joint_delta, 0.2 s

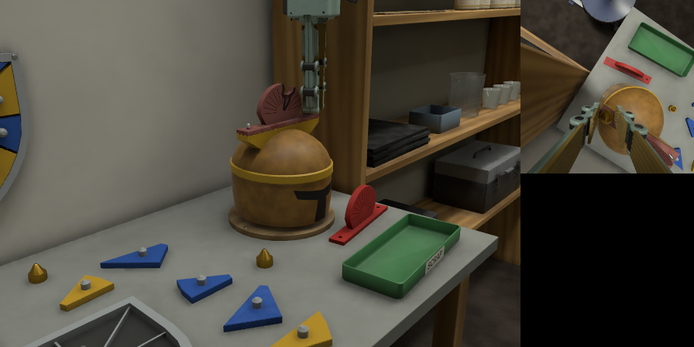R joints -34 43 100 0 37 8, 694 443 239, 0 0 -100, -43 90 0, 33. Torso joints 212. Camera 49 1241 420, 68 -67 -32, -71 -71 -3

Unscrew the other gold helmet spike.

R502500500500500398481
